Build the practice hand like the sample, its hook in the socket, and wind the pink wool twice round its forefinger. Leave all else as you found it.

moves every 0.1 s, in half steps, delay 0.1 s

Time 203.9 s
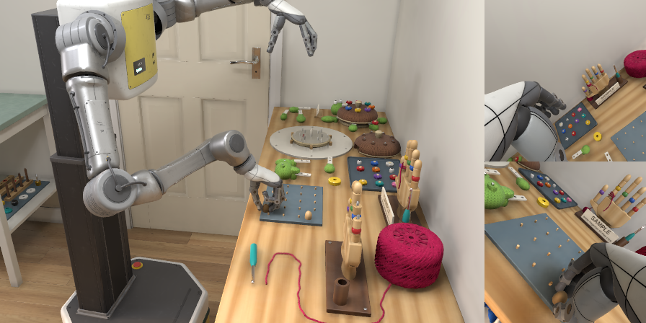C526 R515679540500600499600500510014t516535634i526565636m507565635r489544571e419637485 L534576591500600500402500522104t509510633i525388635m506387635r489387631e518543685

Rt500501500i500498499m499500500
Rt501508498i499495499m499498499r500500499
R498496501t501514496i499493498m500497498r500500497
R498486501t501513496m500495498
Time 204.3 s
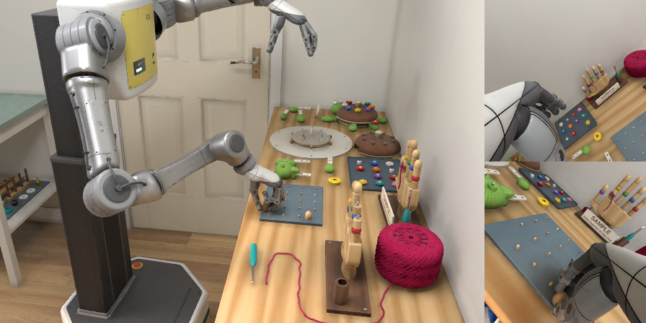C526 R515679540500600499600500510012t516535634i526564636m506563635r489544571e419637485 L534576591500600500402500522104t509510633i525388635m506387635r489387631e518543685

R498472501t501512497i498492498m500494498r500500497
R499448498t501512497i498492498r500500497
R503426492t501511497m500495498r500500497
R511418468t501513496r500500497e528462463
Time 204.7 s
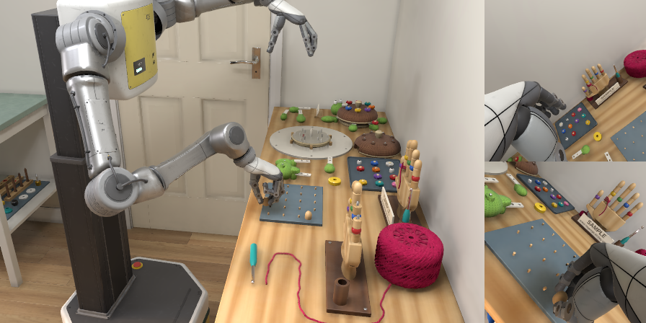C526 R515671540500600499600500510011t516536634i526564636m507563635r489544566e421636484 L534576591500600500402500522104t509510633i525388635m506387635r489387631e518543685

R520420442t501513496r500501497e526450451
R527432422500502500500t501515495i498491497m499494497r500501497e518446448
R531440415t501512496i499492497m499495497r500501497e512448450
R530444413499504498500t501512496e507448452
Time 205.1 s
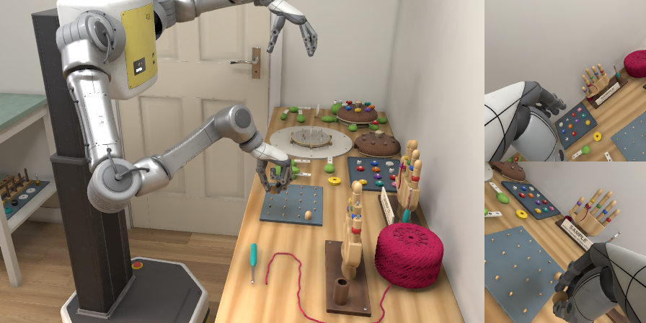C526 R520656527500600499600500509011t516536634i526564636m506562635r489545563e425627475 L534576591500600500402500522104t509510633i525388635m506387635r489387631e518543685

R530444413t501514496i498491497m500495498r500501498
R532444412499504498500t501515495i497490496r500502499
R532442412t501516495i497489496
R532444414t501516495m500495498
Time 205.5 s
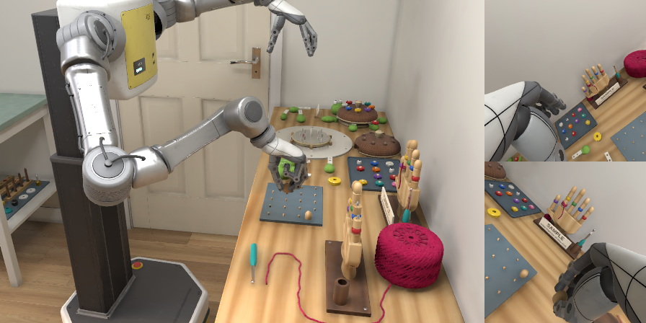C526 R528645508501600499600499507010t516537634i526564636m506561634r489546560e426615465 L533576591500600500402500522104t509510633i525388635m506387635r489387631e518543685

R532444414499502498500t501516495
R532444414499504498500t501516495
R530442413499504498500t501516495
R534442413499504498500t501516495
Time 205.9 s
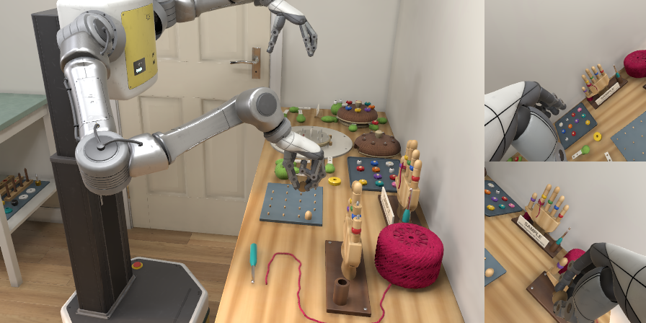C526 R535633489502600499600498505009t516537634i526564636m506561634r489547560e428604458 L534576591500600500402500522104t509510633i525388635m506387635r489387631e518543685

R540448417t501516495m500496498
R558456429499504498500t501516495
R574466442t501516495
R585482464t501516494
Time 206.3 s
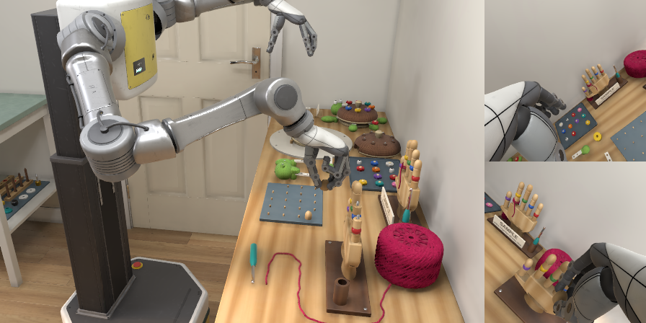C526 R546624473502600500600498503009t516537634i526564636m506561634r489547560e433595456 L533576591500600500402500522104t509510633i525388635m506387635r489387631e518543685

R583498482499502498500t501516494
R558514494t501516495
R530524499t501516495
R510518503t501516495
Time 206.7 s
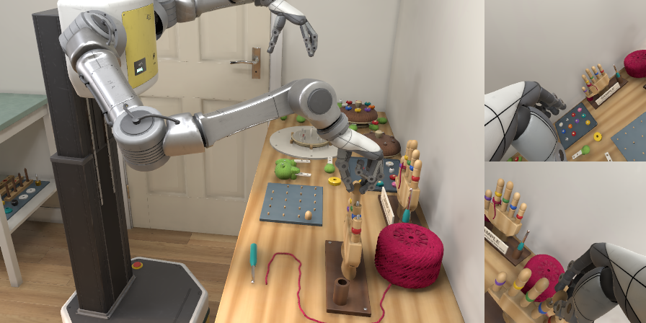C526 R561625468502600500600498502009t516537634i526564636m506561634r489547560e447592461 L534577591500600500402500522104t509510633i525388635m506387635r489387631e518543684

Rt500511497i498491497m501498500
Rt500511497
Rt500511497
Rt500511497m500498499
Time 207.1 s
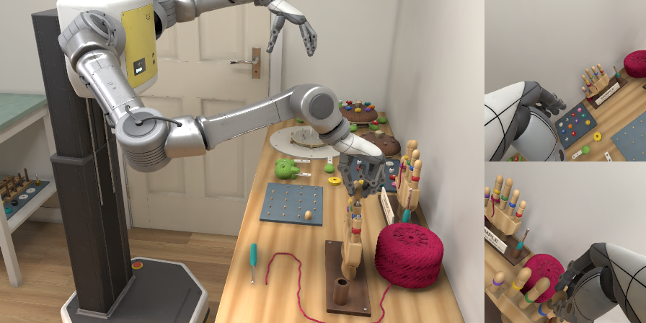C526 R561626468503600500600497502010t516536634i526564636m507562635r489547560e448593463 L533576591500600500402500522104t509510633i525388635m506387635r489387631e518543685

Rt500511497
R497498503t500511496
Rt500511496
Rt500511496
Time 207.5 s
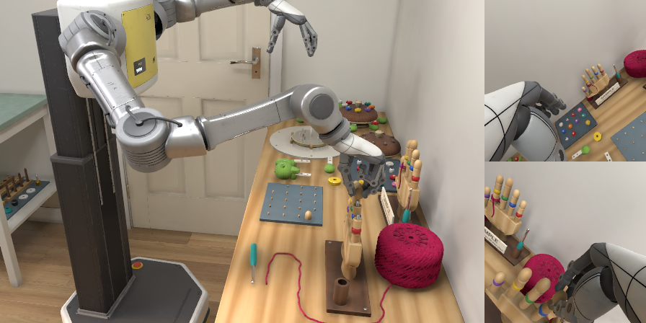C526 R562626468503600500600497502010t516536634i526564636m507562635r489547560e448594463 L534576591500600500402500522104t509510633i525388635m506387635r489387631e518543685

R497498503t500511497
Rt500511497
Rt500511497
R498498501t500511497
R497504499t500511497
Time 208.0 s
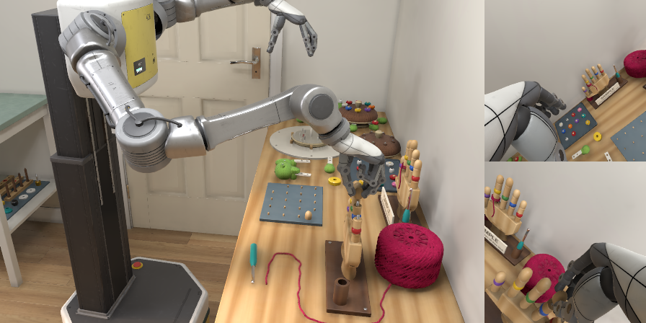C526 R561627468503600499600497502010t516536634i526564636m507562635r489547560e448594463 L534576591500600500402500522104t509510633i525388635m506387635r489387631e518543685

R497506499t500511497
R496506501t500511497
R497506503t500511496
R499506503t500511496
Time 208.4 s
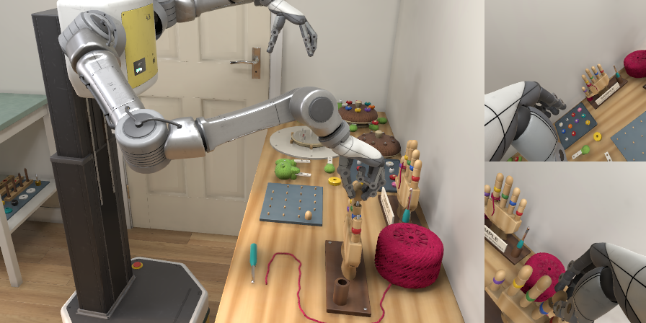C526 R561628468503600500600497502010t516536634i526564636m507562635r489547560e448594463 L534576591500600500402500522104t509510633i525388635m506387635r489387631e518543685

R499504503t500511497
Rt500511497
Rt500511497
Rt500511497
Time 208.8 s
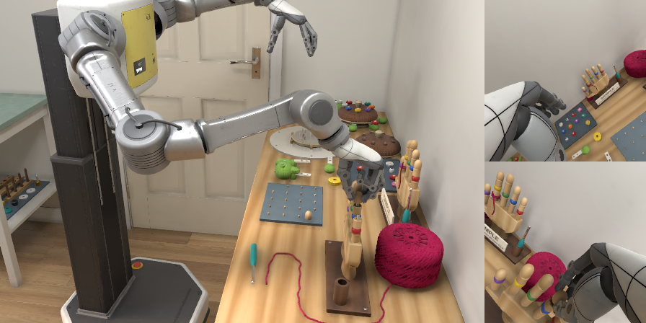C526 R561629468503600500600497502010t516536634i526564636m507562635r489547560e448595463 L534576591500600500402500522104t509510633i525388635m506387635r489387631e518543685

Rt500511497
Rt500511497
Rt500511497
R498502501t501517494i497488495m500496498
R498508501t501519493i497487495m500495498
R496512501t501519493
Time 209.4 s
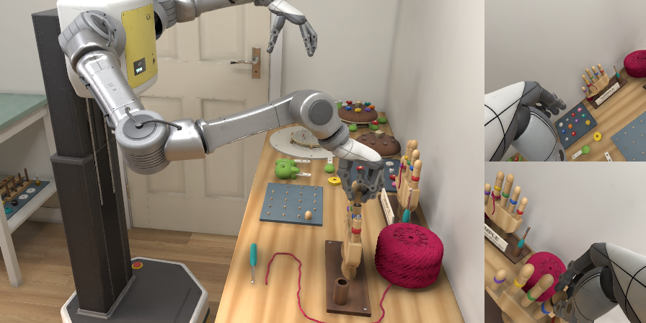C526 R561629468503600500600497502010t516537634i526564636m507562635r489547560e448595463 L534576591500600500402500522104t509510633i525388635m506387635r489387631e518543685

R496516501t501520493i497486495m500494498
R496520501t501522492i497484494m499493497
R496524501t502524490i496483493m499491496
R498522501t502525490i496482493
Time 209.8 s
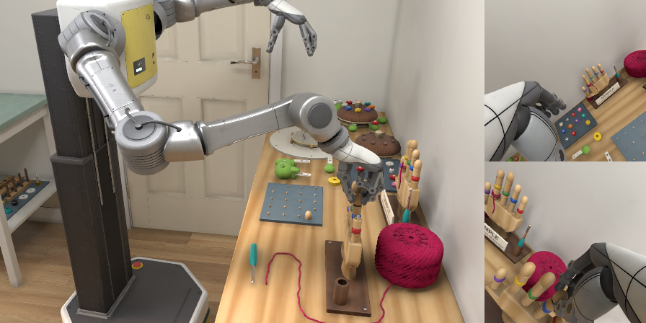C526 R561631468504600499600496502009t517538634i527564636m507562634r489547560e447596463 L533576591500600500402500522104t509510633i525388635m506387635r489387631e518543685

Rt502525489
Rt502525490
Rt502525490
Rt502525490
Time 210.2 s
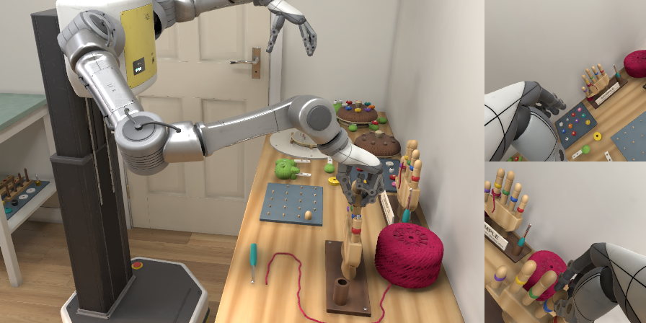C526 R561632468504600499600496502008t517538633i528563635m506561634r489547560e448596464 L533576591500600500402500522104t509510633i525388635m506387635r489387631e518543685

R496510501t501513496i497491497m500496498
R496498501t500501500i500500501m500499500
R499494503t500499500i500501500m500501500
R497494503
Rt500500499i500500499m500501499
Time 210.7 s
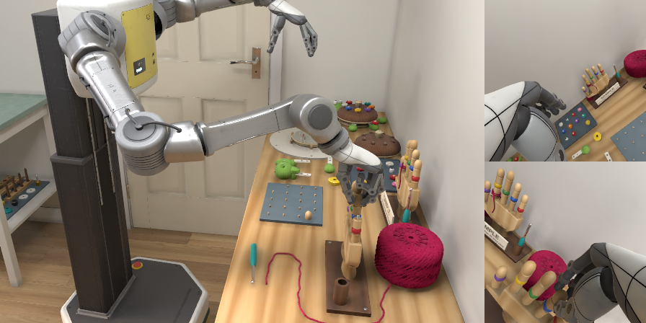C526 R561631468503600500600497502011t516536634i528565636m506562635r489547560e448596463 L534577591500600500402500522104t509510633i525388635m506387635r489387631e518543685

Rt500500499i500501500m500501500
Rt499497500i500503500m500504500
R499496503i500503499m500504500
R499492503t500498500
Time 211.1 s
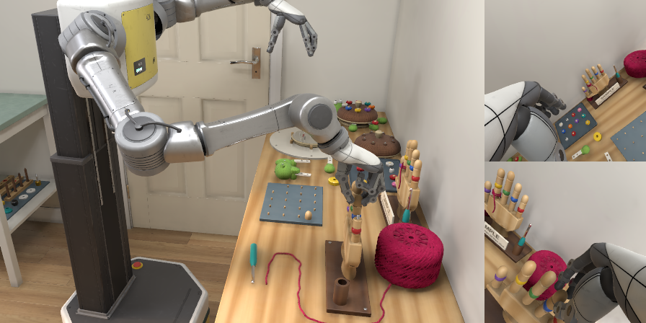C526 R561631468503600500600497502014t516535633i528567636m506564634r489547560e447596463 L534576591500600500402500522104t509510633i525388635m506387635r489387631e518543685

R499472503i499502500m500502500r500499502
R494450502t500499501r500498506
R473440507500488500500i498500500m501501501r500497507
R451446513498476501500m501501501r500498507
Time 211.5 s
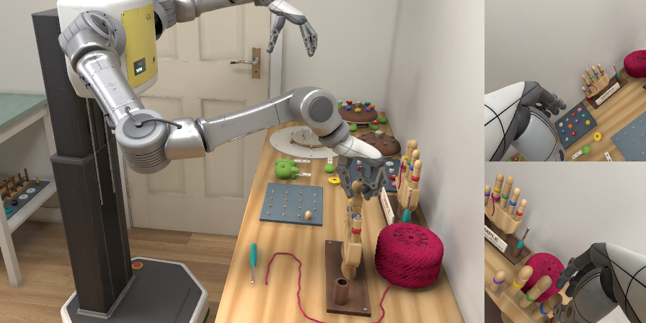C526 R561626468503600499600497502020t516533633i527570636m506568634r489546563e448594462 L534576591500600500402500522104t509510633i525388635m506387635r489387631e518543685

R444472520498468501500r500499505
R451498528501466502500
R464520540501464502500
R479532549501462502500t500499500r500500501
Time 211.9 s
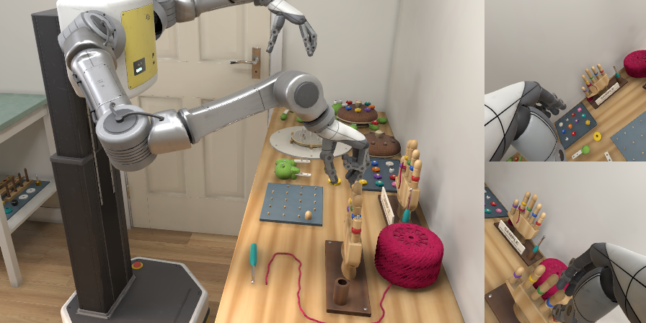C526 R551620472503600499598497522021t516532634i526570635m507569635r489544570e440590457 L533576591500600500402500522104t509510633i525388635m506387635r489387631e518543685

R489538558501462502500
R492542561501464502500
R492542561501464502500
R494542561501464502500
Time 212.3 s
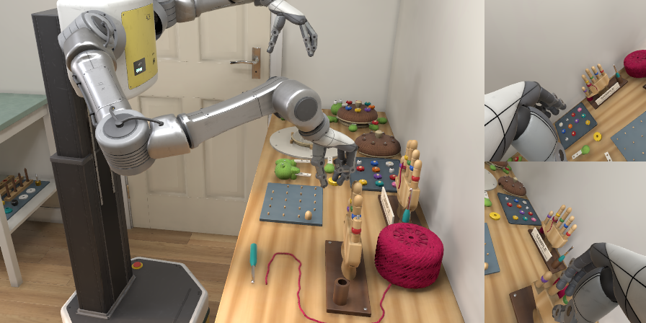C526 R548628483502600499588498547021t515531634i526570635m507569635r489543571e440593458 L534576591500600500402500522104t509510633i525388635m506387635r489387631e518543685

R494542561500464500500
R495544562500464500500
R495544562498464501500
R495542562499464503500
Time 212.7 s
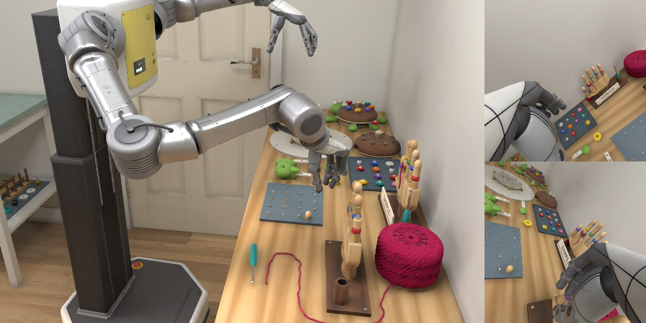C526 R547637495502600500573499569022t515531634i526570635m507569635r489544571e444597462 L533576591500600500402500522104t509510633i525388635m506387635r489387631e518543685

R497540562500464500500
R496542560500464500500
R494544561500464500500
R494542561499464503500
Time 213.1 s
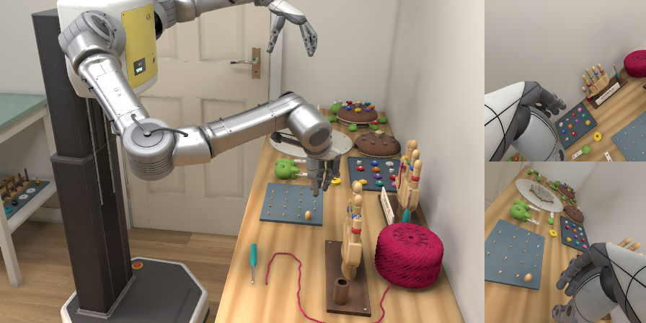C526 R547647508501600500552500586022t515531634i526570635m507569635r489544571e450601468 L534576591500600500402500522104t509510633i525388635m506387635r489387631e518543685

R496542560498464501500
R497542562500464500500
R494546561500464500500
R493550559500466500500
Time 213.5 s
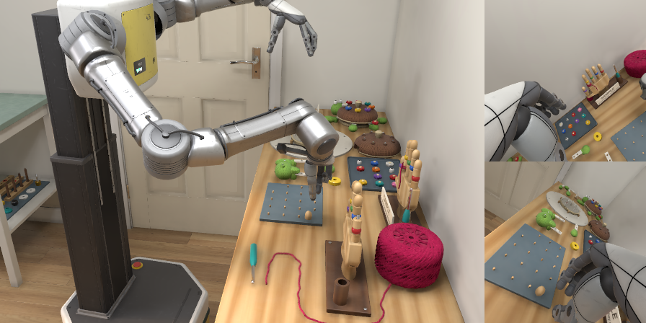C526 R546657520501600499527500596022t515531634i526570635m507569635r489544571e457605475 L534576591500600500402500522104t509510633i525388635m506387635r489387631e518543684

R496550545498474501500
R497546529498484501500
R496528512500492500500
hold
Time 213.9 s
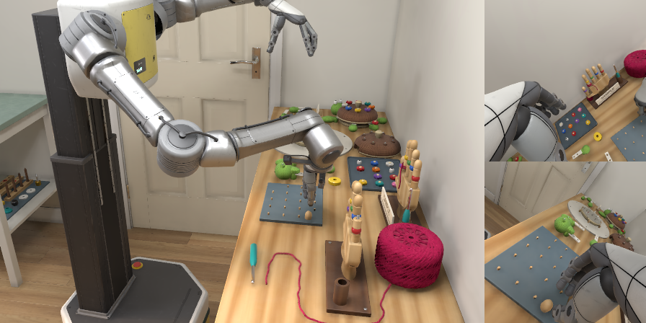C526 R545667530500600499508501600022t515531634i526570635m507569635r489544571e463608484 L534576591500600500402500522104t509510633i525388635m506387635r489387631e518543684

hold
hold
hold
hold
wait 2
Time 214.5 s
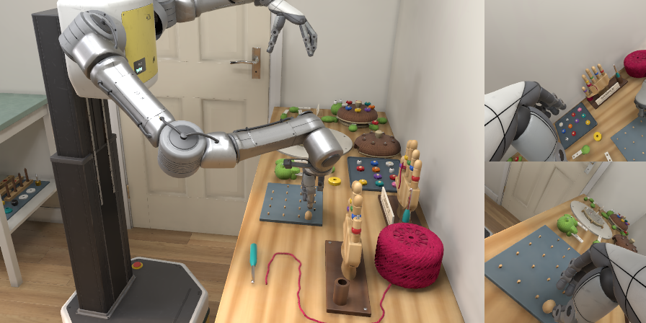C526 R545669530500600499507501600022t515531634i526570635m507569635r489544571e463608484 L534576591500600500402500522104t509510633i525388635m506387635r489387631e518543685

R497498499
hold
R498498501
hold
R498508501
R498528501501502502500
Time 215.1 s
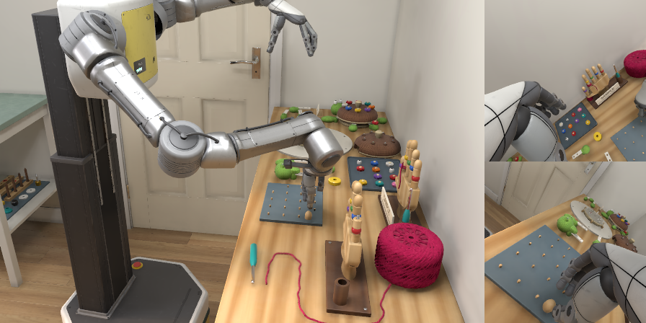C526 R545669530500600499507501600022t515531634i526570635m507569635r489544571e463608484 L534576591500600500402500522104t509510633i525388635m506387635r489387631e518543685

R499542503
R498544501
R498532501
R498516501
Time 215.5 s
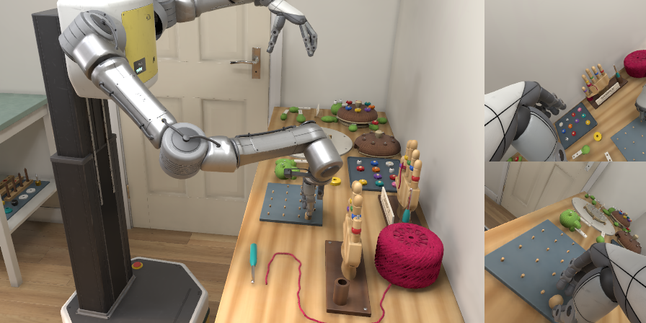C526 R545676530499600500508500600022t515531634i526570635m507569635r489544571e463611488 L534576591500600500402500522104t509510633i525388635m506387635r489387631e518543685

R498504501t501504500i500497500m500497500
Rt501505500i500496500m500495500
R498500501t501505500i500496500m500495500
R498500501t501504500i500496500m500495500
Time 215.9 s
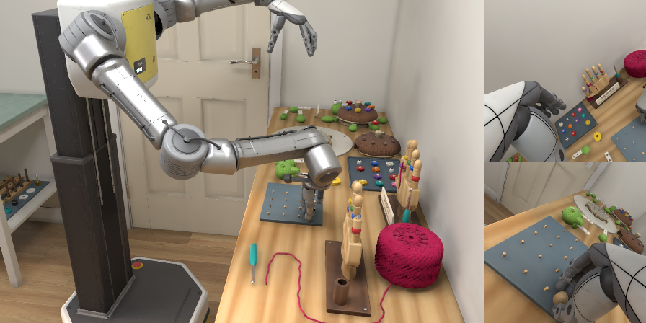C526 R545679530499600500508500600016t516534634i526567635m507566635r489544571e463612489 L534576591500600500402500522104t509510633i525388635m506387635r489387631e518543685

Rt500499500i500495500m500500499
Rt500504499i499499500m500498499
Rt501511497i499497499m500495498r500500498
R497492499t502515496i499497498m499494498r500500497
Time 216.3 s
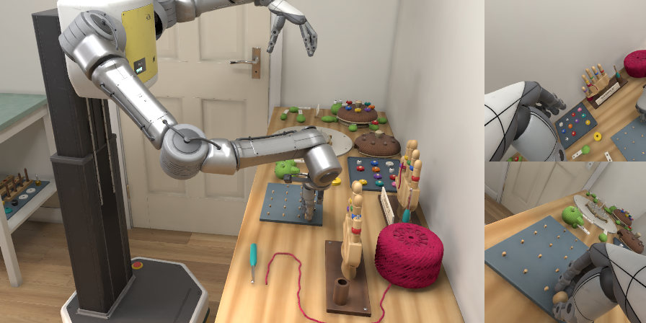C526 R545679530500600500508500600014t516534635i526564636m507565635r489544571e463612489 L534576591500600500402500522104t509510633i525388635m506387635r489387631e518543685

R498480501t501513496i499495498r500500497
R497460499t501512496i499494498m500493497r500500497e505480485
R497434497500502500500t501510497i498492498m500494498r500500497
R498420484500510500500t501511497r500500497
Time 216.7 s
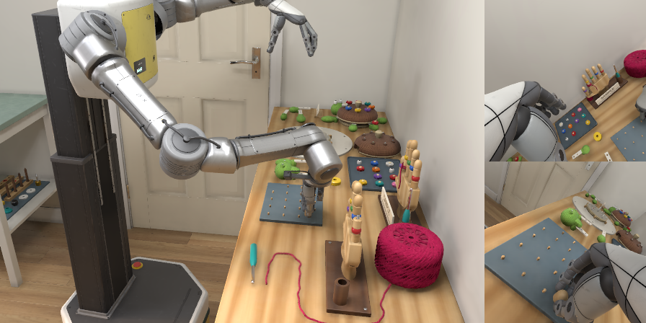C526 R545676530500600500508500600010t516538634i526566635m506564635r489544568e463610487 L534577591500600500402500522104t509510633i525388635m506387635r489387631e518543685

R500420461502522499500t501512497r500500497
R500430442502530499500t501514495i499492497m500493497r500501497
R499444434502534499500t501516495i498491497r500501497
R499452432500536500500t501516495m500492497
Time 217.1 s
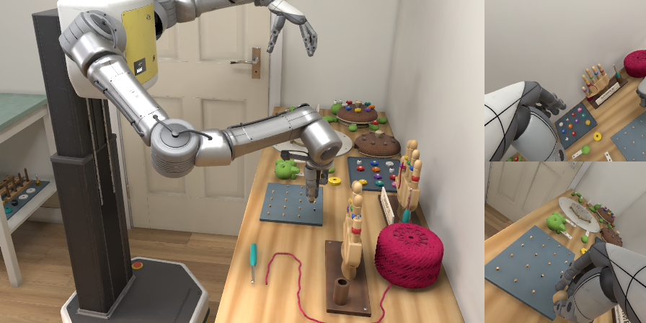C526 R546660523500600500521500598010t516537634i526565636m506563635r489544564e459605477 L534576591500600500402500522104t509510633i525388635m506387635r489387631e518543685

R499454432500538500500t501516495r500501498
R499456432500536500500t501516495i498490497
R499456434502536499500t500514495i499491497m500494497r500501499
R501454433502536499500t500513496i499492497r499501499
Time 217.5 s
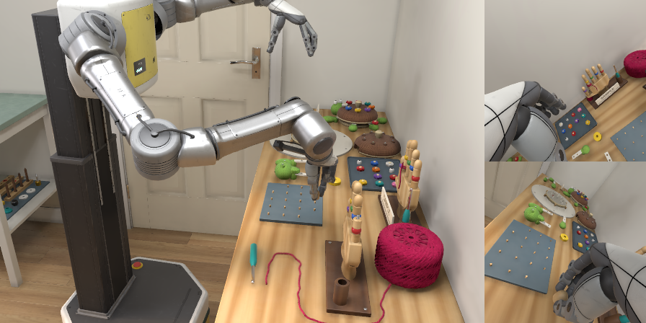C526 R546650508500600500547500589010t516538634i525565636m507563635r489545561e451601469 L534576591500600500402500522104t509510633i525388635m506387635r489387631e518543685

R499454434500536500500t500511497i499493498m500495498
R499454434499536498500t500511497
R499454434499536498500t500511496
R501454433500536500500t500511497
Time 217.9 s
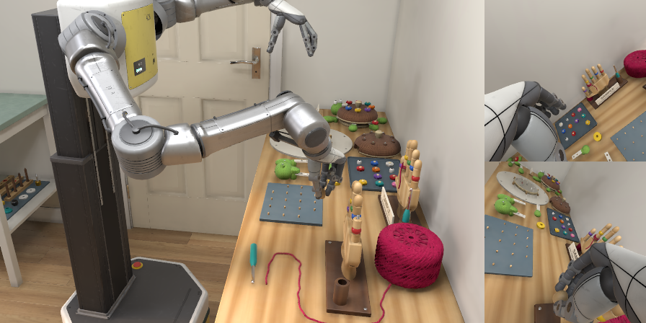C526 R547641493501600501568499573011t516537634i526565636m507563635r488546560e444597462 L534576591500600500402500522104t509510633i525388635m506387635r489387631e518543685

R500454435500536500500t500511496
R499454434499538498500t500511497
R499454434499538498500t500511497
R502456435500536500500t500511497
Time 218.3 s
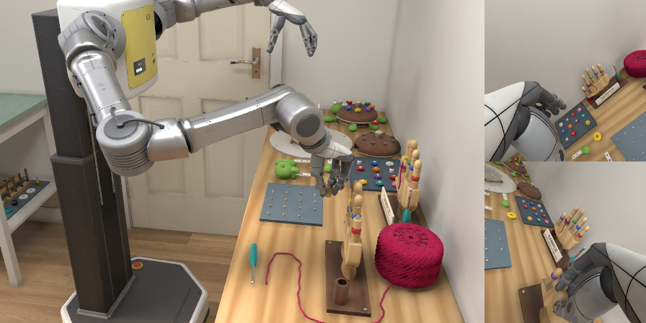C526 R547631479502600501585498552011t516537634i526565636m507563635r488546560e439593458 L534576591500600500402500522104t509510633i525388635m506387635r489387631e518543685

R506460439500536500500t500512497
R513470447500536500500t499512496i498493497
R525482455499536498500t500512496
R539500467497536499500t499512496
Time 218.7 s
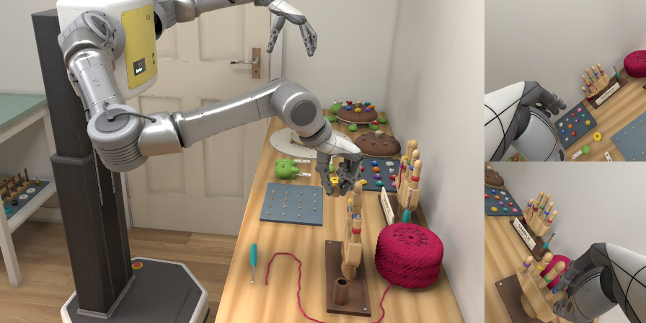C526 R549624466502600501596498528010t516537634i526565636m507563635r488546560e438589455 L533576591500600500402500522104t509510633i525388635m506387635r489387631e518543685

R548518481497534499500t500514495i498492497m500494497
R545532493497526499500t500516495i498491497m500493497
R530536499499516498500t500516495i498490497
R512528502t500516495
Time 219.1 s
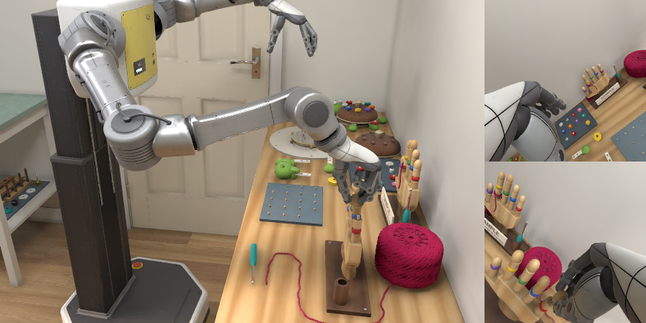C526 R558627460502600501600498504010t516537634i526565635m507563635r488546560e445591460 L534576591500600500402500522104t509510633i525388635m506387635r489387631e518543685

R501512504t499513495i499492497m500494497
Rt499511497i499493498m500496498
Rt499511497
Rt499511497
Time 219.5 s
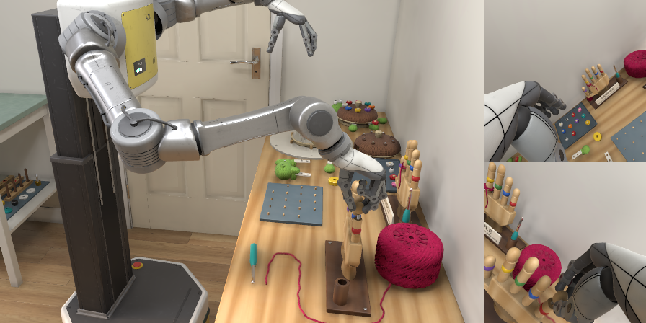C526 R560631460503600500600497502010t516537634i526565635m507563635r488546560e446593461 L533576591500600500402500522104t509510633i525388635m506387635r489387631e518543685

Rt499511496
R499498503t499511496
R500498504t499511496
Rt499511497
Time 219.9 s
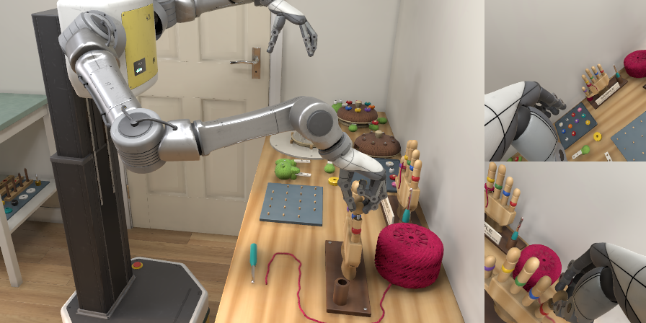C526 R560631460503600500600497502011t516537634i526565636m507563635r488546560e446593461 L534576591500600500402500522104t509510633i525388635m506387635r489387631e518543685

R497496503t499511497
Rt499511497
Rt499511497
Rt498511497
